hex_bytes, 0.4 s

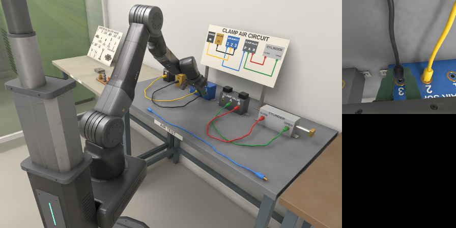R 196 552 1263, 41 83 38, -67 0 74, 15. Base. Camera 603, 2 48 88, 100 -4 0

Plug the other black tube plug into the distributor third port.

75680186A800800800FEE800800800
